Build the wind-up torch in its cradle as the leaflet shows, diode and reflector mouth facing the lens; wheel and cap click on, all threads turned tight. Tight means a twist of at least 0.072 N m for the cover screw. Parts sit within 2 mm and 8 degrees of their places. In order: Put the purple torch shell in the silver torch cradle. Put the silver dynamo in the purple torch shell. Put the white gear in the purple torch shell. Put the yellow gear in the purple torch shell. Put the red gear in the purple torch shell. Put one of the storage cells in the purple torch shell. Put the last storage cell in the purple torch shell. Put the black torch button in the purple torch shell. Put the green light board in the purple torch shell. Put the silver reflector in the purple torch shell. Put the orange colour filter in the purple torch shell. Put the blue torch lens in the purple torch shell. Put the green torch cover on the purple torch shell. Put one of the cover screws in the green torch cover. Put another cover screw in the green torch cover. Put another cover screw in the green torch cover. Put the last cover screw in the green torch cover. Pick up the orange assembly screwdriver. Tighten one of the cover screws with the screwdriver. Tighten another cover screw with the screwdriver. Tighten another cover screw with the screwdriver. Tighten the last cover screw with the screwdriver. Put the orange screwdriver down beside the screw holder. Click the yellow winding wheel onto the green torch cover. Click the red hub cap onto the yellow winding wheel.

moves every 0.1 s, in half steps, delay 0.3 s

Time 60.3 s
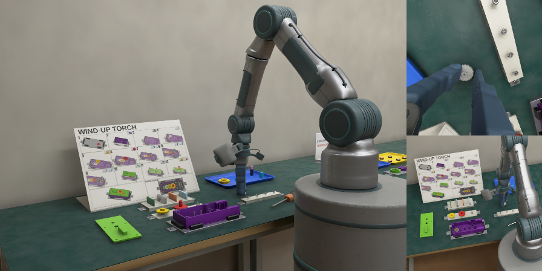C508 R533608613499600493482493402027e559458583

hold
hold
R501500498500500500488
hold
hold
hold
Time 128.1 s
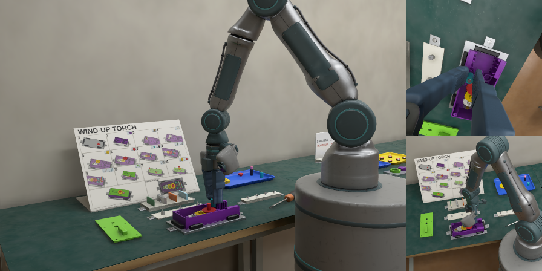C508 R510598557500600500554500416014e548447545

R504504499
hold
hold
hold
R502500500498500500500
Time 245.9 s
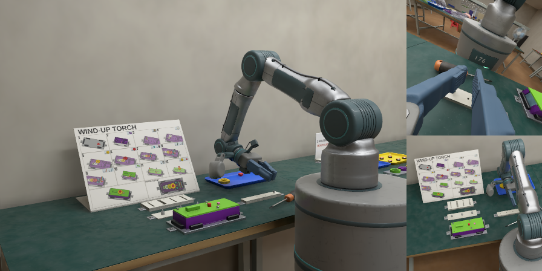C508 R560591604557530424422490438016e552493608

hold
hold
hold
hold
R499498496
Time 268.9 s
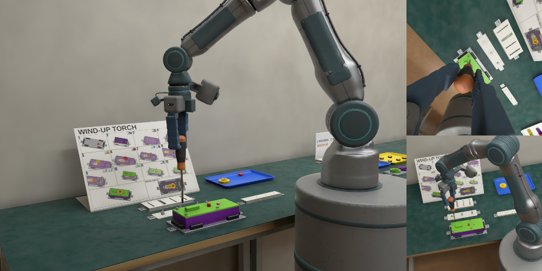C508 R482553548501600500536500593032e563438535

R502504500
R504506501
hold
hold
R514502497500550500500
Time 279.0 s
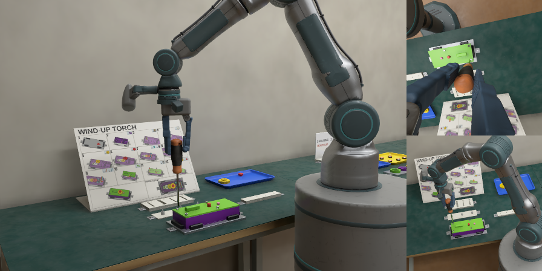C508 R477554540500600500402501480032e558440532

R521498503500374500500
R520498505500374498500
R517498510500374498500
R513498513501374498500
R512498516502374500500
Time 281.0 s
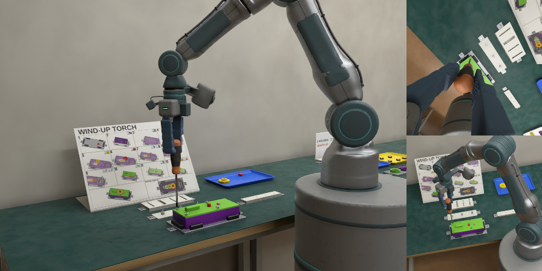C508 R479555547500600500536500593032e559439535

R504504499500504500500
R504506499500512500500
R506502499498526500500
R514502497498564500500
R520502491498600500500
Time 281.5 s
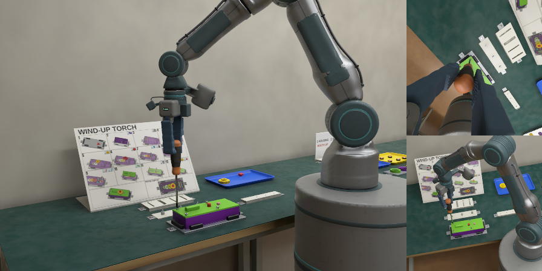C508 R480555547500600500537500593032e559439535

R521500487498620500500
R519502485498624500500
R512502483496624501500
R508502482496624501500
R504502481496624501500
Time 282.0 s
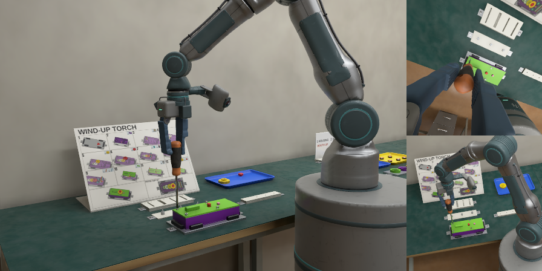C508 R482556546499600501584500554032e561438534

R500502482497624503500
R496502483497624505500
R492502485497624505500
R489502488499624504500
R486502491499624504500
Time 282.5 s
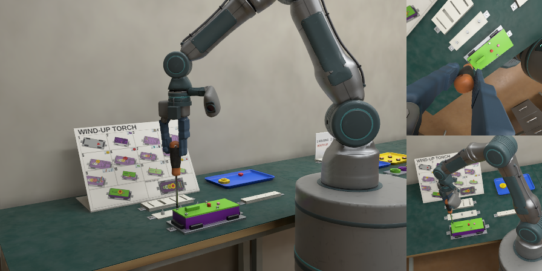C508 R484556542501600501586500449032e561438533

R484502494501624504500
R485502497501624504500
R484502504501626504500
R487502507501626504500
R488502511503624503500
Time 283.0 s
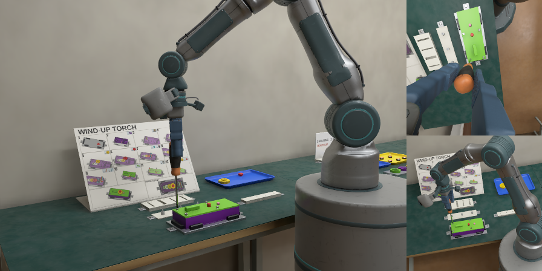C508 R481556538502600500494500400032e559439532

R491502513502624501500
R494502516502624501500
R496502517502624500500
R500502516502624500500
R503502512504616499500
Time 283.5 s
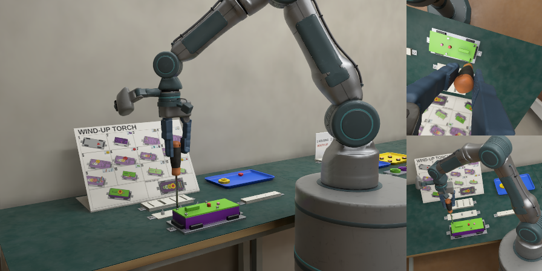C508 R477556540501600499409500460032e556441533

R503502505502576500500
R504502501502532500500
hold
hold
R504492501
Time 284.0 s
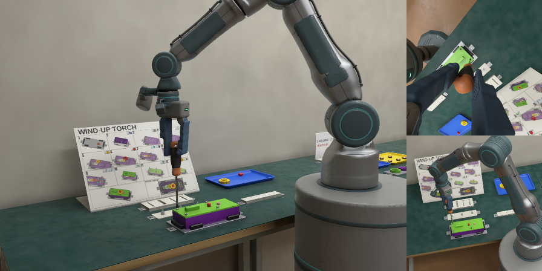C508 R475556543500600500415500553032e555441534

R506484499498490500500
R506482490500450500500
R506490482500404500500
R507496480500378500500
R512498483500374500500
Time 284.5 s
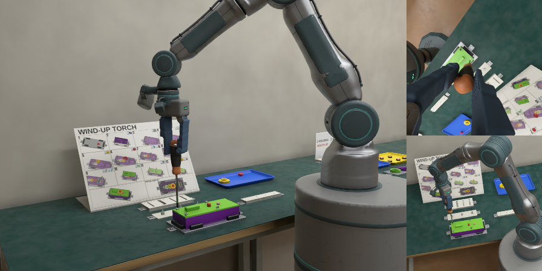C508 R476554543500600499414501551032e556441534

R516498488500376500500
R518498491500376500500
R519496495498374500500
R522496497498374499500
R521498501500374498500
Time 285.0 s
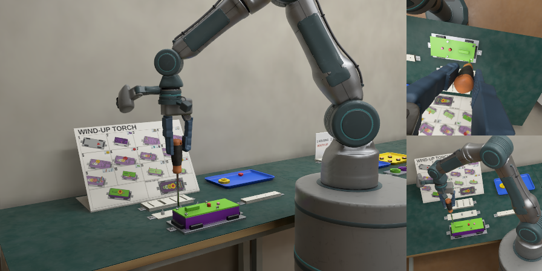C508 R478554539500600501414501450032e558440532

R520498505500374500500
R519498510500374500500
R515496513500374500500
R512498516501374498500
R508498517501374498500
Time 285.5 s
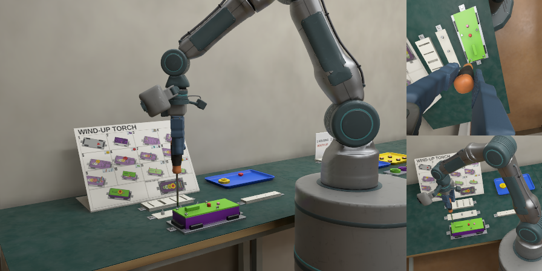C508 R482554539500600500507500400032e561438532

R504498517502374500500
R502498518502372500500
R498498517502372500500
R494498516502374500500
R491498513502374500500
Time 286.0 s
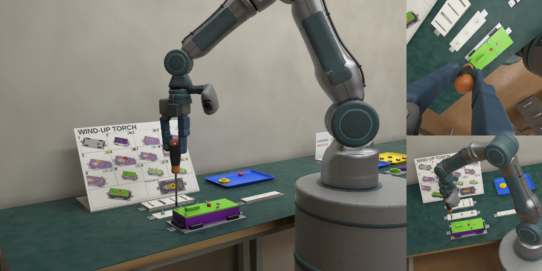C508 R484554543500600500593500463032e563438533

R488498509502374500500
R487496505502374500500
R490498502500382502500
R496498501500422502500
hold
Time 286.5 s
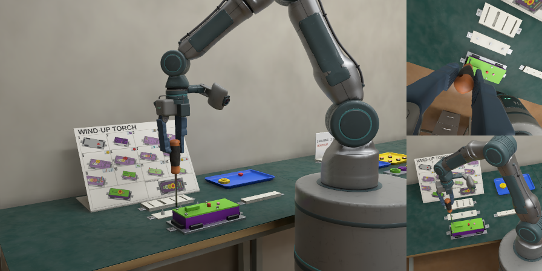C508 R481555547500600500574500568032e560439535

R502496500
R502496500500500500500
hold
R502496500498498500500
hold
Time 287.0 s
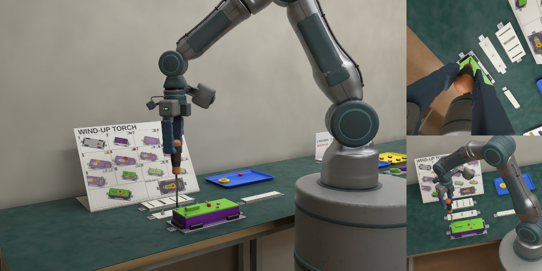C508 R480555547500600500537500593032e559439535

hold
R504502501500502500500
R504508501500506500500
R506508501500512500500
R506504499500526500500
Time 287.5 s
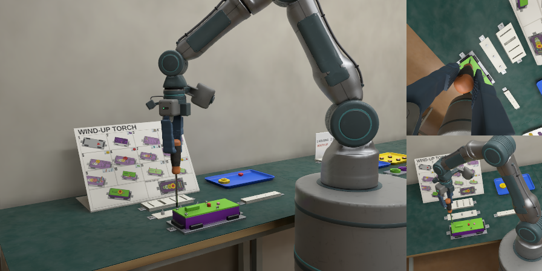C508 R479555547500600499536501593032e559439535

R513504495500564500500
R520502491500600500500
R521502487500620500500
R517502486498624500500
R512502483498624499500
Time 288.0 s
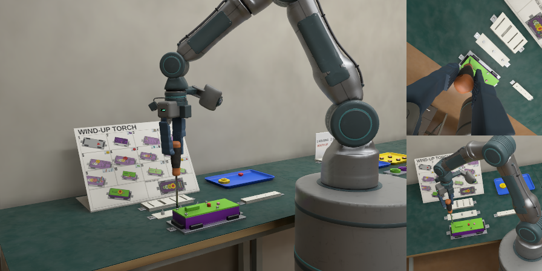C508 R481556547500600500563500577032e559439535

R508502482496624501500
R506502482496624501500
R502502481497624503500
R496502483497626503500
R492502483499626502500
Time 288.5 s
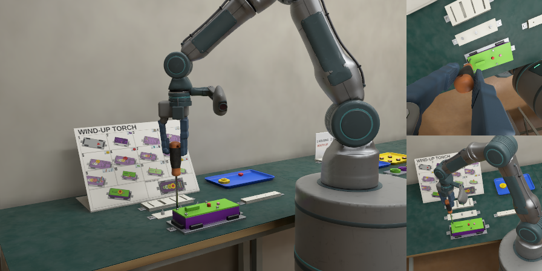C508 R484556543500600502598500480032e562438533

R489502488499624502500
R487502491499624504500
R486502495499624504500
R485504497501624504500
R484504502501624504500
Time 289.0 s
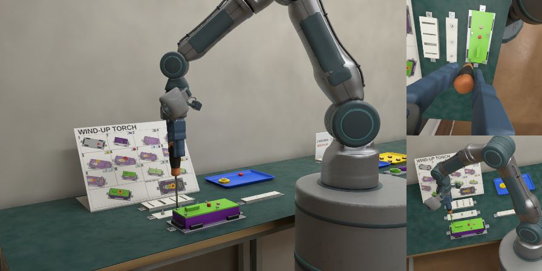C508 R482556539502600501527500404032e560439532

R485504506501626504500
R488504511501626504500
R491504513502624501500
R494504516502624501500
R496504517502626501500
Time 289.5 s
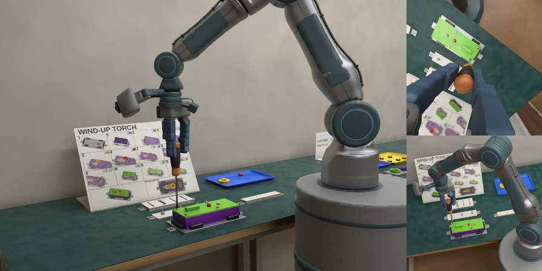C508 R478556539501600499426500432032e557440532

R500504516502626501500
R503504512502616500500
R504504507502576500500
hold
hold
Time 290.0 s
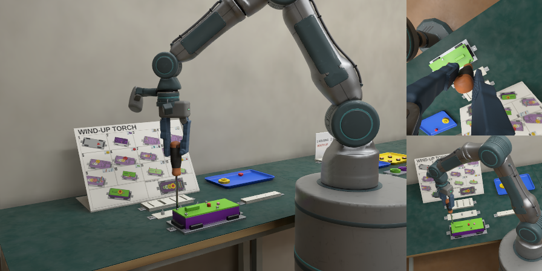C508 R475556543500600499406500535032e555441534

hold
R504492499
R505484497500492500500
R506482490500452500500
R506490482500406500500
R507496480500378500500
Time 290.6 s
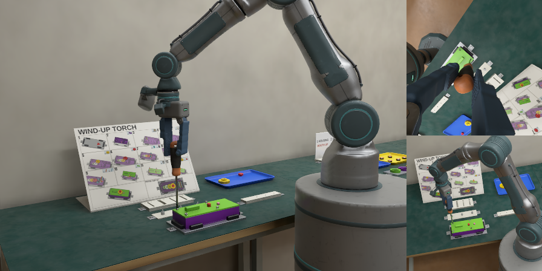C508 R475556543500600500416500555032e556441534

R510498483500374500500
R516498488498374500500
R518498491498374500500
R519496493498374500500
R522496497500374500500
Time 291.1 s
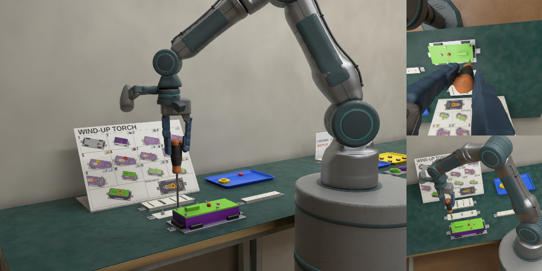C508 R477554539501600500405501470032e557440532

R521498501500374500500
R520498505500374500500
R517498510500374498500
R515498513501374498500
R512498516501374498500
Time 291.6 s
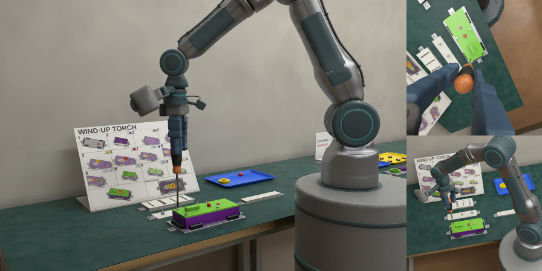C508 R481555539500600500485500401032e561438532

R510498516502374500500
R506498517500374500500
R502498518500374500500
R496498517502374500500
R494498516502374500500
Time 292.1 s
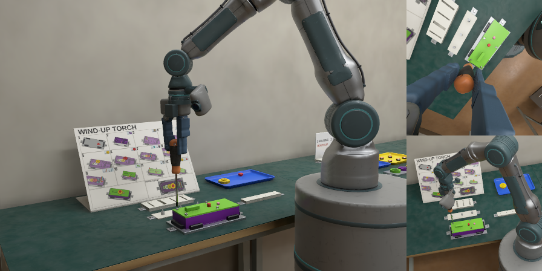C508 R484555542500600500582500443032e563438533

R490498511502374500500
R488496509502374500500
R487496507502372501500
R491498504502380501500
R496498501500424502500
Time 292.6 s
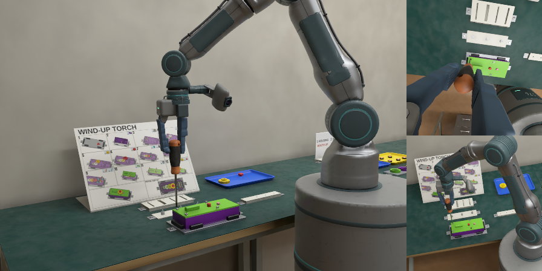C508 R482555546500600500587500549032e561438534

R500496498500470502500
R502496500
hold
R502498500500500500500
R502502500
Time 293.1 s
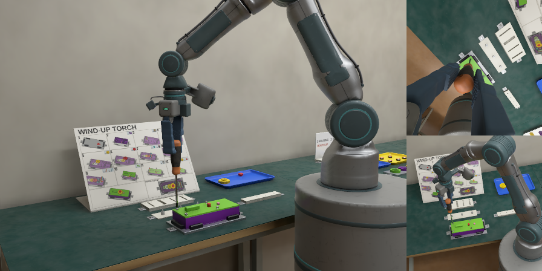C508 R480555547500600500536500593032e559439535

R504506499500504500500
R506506501500512500500
R506504501498526500500
R514504497498562500500
R518504491500598500500
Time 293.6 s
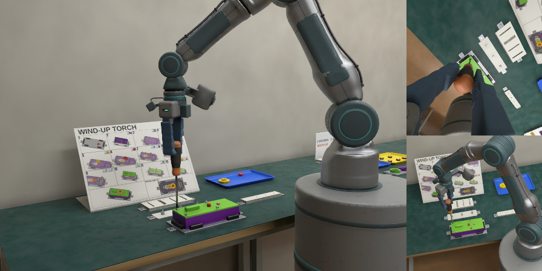C508 R480556547500600500538500592032e559439535

R519502487500620500500
R517502486498624500500
R513504485496624501500
R508504482496624501500
R504504481497626503500
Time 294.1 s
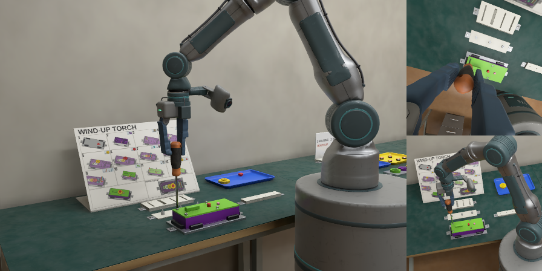C508 R483556545500600501590500544032e561439534

R500504482497626503500
R496504483497624503500
R492504485497624505500
R489504488499624504500
R487504491499626504500
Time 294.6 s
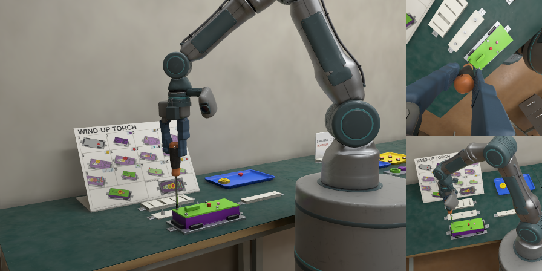C508 R484556541501600501580500440032e561438533

R485504496501626504500
R485504499501626504500
R484504504501624504500
R485504508501624504500
R488504511503624503500
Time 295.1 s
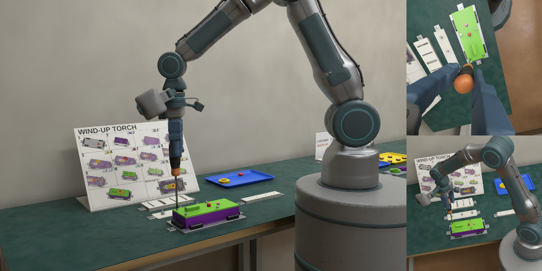C508 R480556538502600500483500401032e559439532

R491504513502626501500
R496504515502626501500
R498504517502624501500
R502504516502624501500
R503504512502618500500
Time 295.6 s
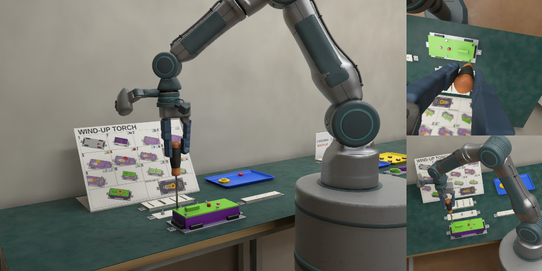C508 R476556540501600499405501470032e556441533

R504504507502576500500
R504504501500532500500
hold
hold
R504494499
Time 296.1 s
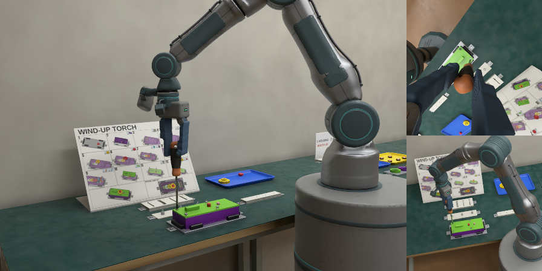C508 R475556544501600500416501554032e555441534

R506484499500492500500
R506484492500450500500
R506490484500404502500
R505496480500378500500
R508498484500374500500
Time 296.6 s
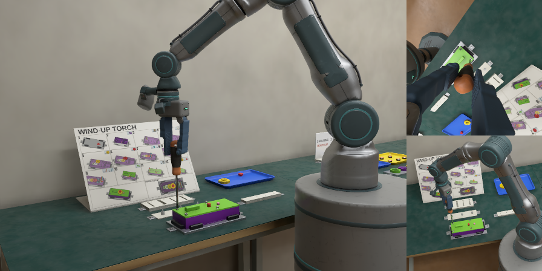C508 R476555543501600500414501551032e556441534

R513498487498374500500
R518498489498376500500
R519496493500374500500
R520496497500374500500
R521498501500374498500
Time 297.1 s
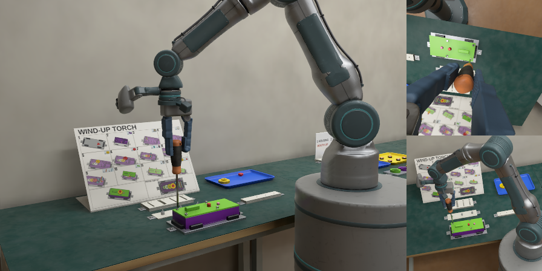C508 R477555539500600500414500449032e558440532

R519498504500374498500
R518498508500374498500
R515496511500374500500
R513498513500374500500
R510498514502374500500
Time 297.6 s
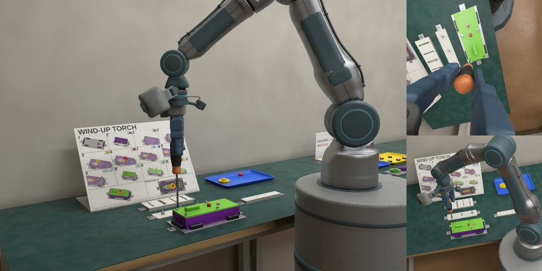C508 R482555539500600500508500400032e561438532

R506498517501374498500
R502498518501374498500
R500498516502374500500
R496498515502372501500
R493496512502372501500
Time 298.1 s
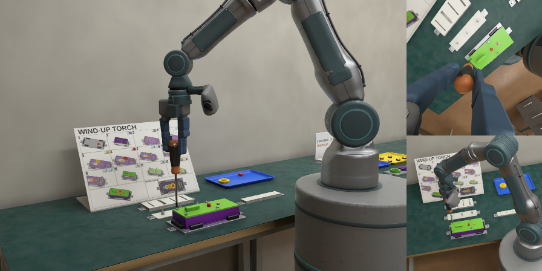C508 R484555543500600500593500463032e562438533

R490498511502374500500
R489498507502374500500
R491498504502382500500
R494498501500424502500
R500496500500468502500
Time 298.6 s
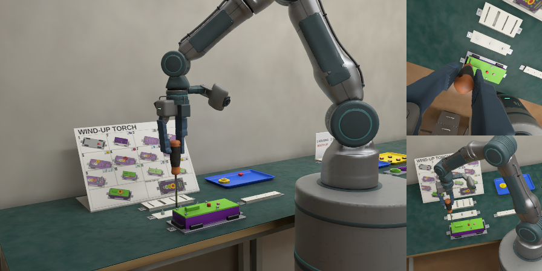C508 R481555546500600500574500568032e560439534

R502496500
hold
R502498500
R504502499498502500500
R504504499498504500500
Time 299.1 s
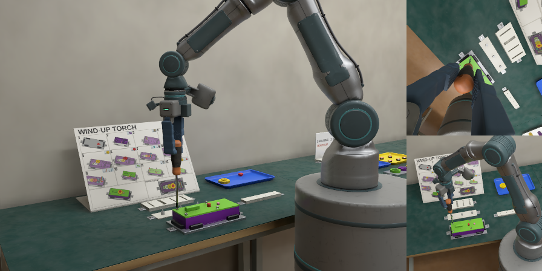C508 R480555547500600500536500593032e559439535

R506504499500512500500
R506504499500526500500
R513504495500564500500
R518504491498600500500
R519502487499620502500
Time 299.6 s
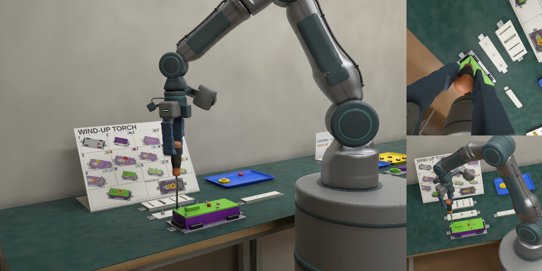C508 R480556546500600500541500591032e559439535

R515502484498624500500
R510502483496624501500
R506502482496624501500
R502502483497624503500
R498502482497626503500
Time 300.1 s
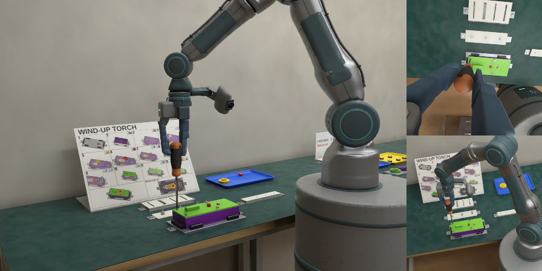C508 R483556544500600501597500523032e561438534

R494502485497626503500
R492502485499624504500
R489502488499624504500
R488502493499624504500
R485502497499624504500
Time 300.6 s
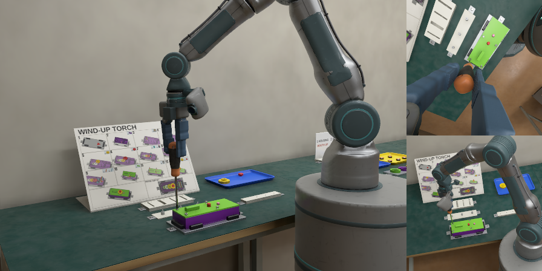C508 R483556540501600501565500424032e560438532

R485502499501626504500
R486504503501626504500
R506496501500480500500
hold
hold
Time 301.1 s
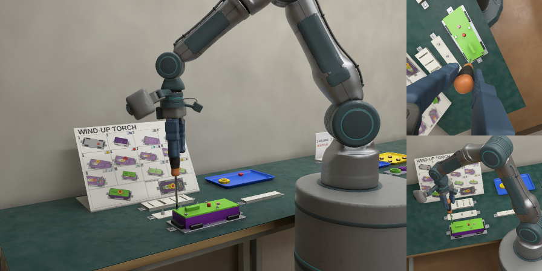C508 R479556538502600500463500407032e558440532

hold
hold
R502500500502518501500
R501502498503536503500
R500502498503546503500
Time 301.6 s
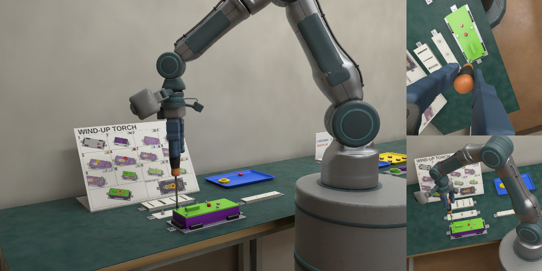C508 R480556538502600499482500402032e558440532

R498502500502544501500
R500502500500530500500
hold
hold
hold
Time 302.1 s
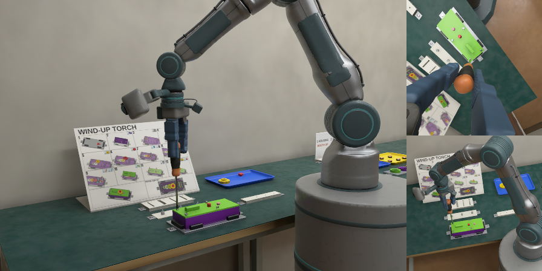C508 R479556538501600500453501412032e558440532

hold
hold
R504500501500490500500
R506498501500482500500
R504496501500484500500
R504492499
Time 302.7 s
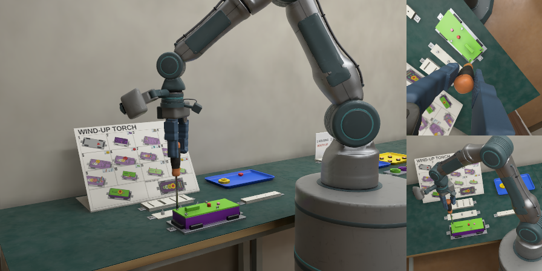C508 R479556538500600500452500412032e558440532

R502482500
R504472501502494501500
R513472503500462502500
R524480505500424500500
R534486512500396498500
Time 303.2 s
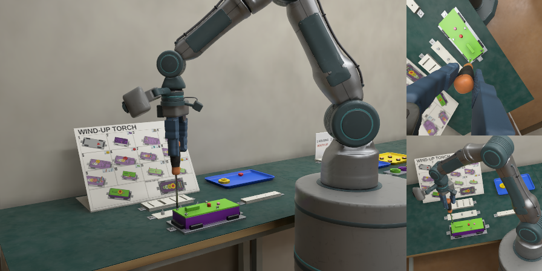C508 R479555538500600500460500408032e559439532

R542492519501382498500
R546494528500376498500
R549496531501374498500
R548496536502374500500
R546496536502374500500
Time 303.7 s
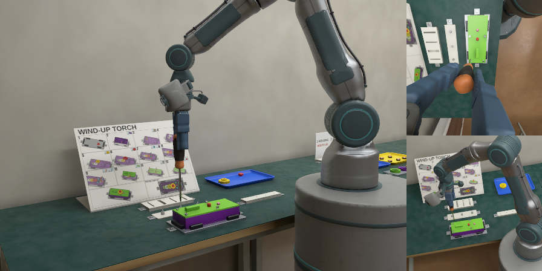C508 R486551541499600500536501407032e566436532

R542496537501374498500
R538498536501374498500
R529500534502374500500
R522502530502374500500
R510502522502374500500
